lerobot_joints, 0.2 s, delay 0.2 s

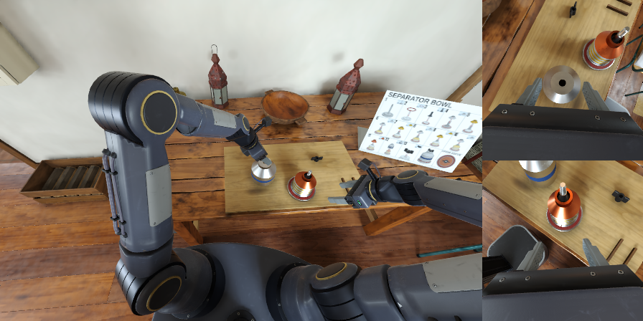R joints 56 13 26 123 15 33 83, 381 -296 162, 32 40 -86, 78 -62 0, 72. L joints -31 40 -15 102 27 25 115, 506 -24 179, 26 -45 -85, -86 -50 0, 74. Torso joints 514. Base. Camera 45 8 754, 59 7 -81, 12 -99 0
{"right_j1.pos": 55.6, "right_j2.pos": 12.7, "right_j3.pos": 26.4, "right_j4.pos": 122.7, "right_j5.pos": 15.2, "right_j6.pos": 32.9, "right_j7.pos": 82.9, "right_grip.pos": 65, "left_j1.pos": -31.2, "left_j2.pos": 39.6, "left_j3.pos": -15.0, "left_j4.pos": 101.7, "left_j5.pos": 27.3, "left_j6.pos": 24.8, "left_j7.pos": 115.0, "left_grip.pos": 67, "t1.pos": 514.3, "forward.pos": 0.0, "left.pos": 0.0, "turn_left.pos": 0.0}

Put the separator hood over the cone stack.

{"right_j1.pos": 55.6, "right_j2.pos": 12.7, "right_j3.pos": 26.4, "right_j4.pos": 122.7, "right_j5.pos": 15.1, "right_j6.pos": 32.9, "right_j7.pos": 83.0, "right_grip.pos": 65, "left_j1.pos": -29.9, "left_j2.pos": 41.4, "left_j3.pos": -13.7, "left_j4.pos": 101.8, "left_j5.pos": 28.1, "left_j6.pos": 22.9, "left_j7.pos": 113.8, "left_grip.pos": 67, "t1.pos": 514.3, "forward.pos": 0.1, "left.pos": -0.1, "turn_left.pos": 0.0}
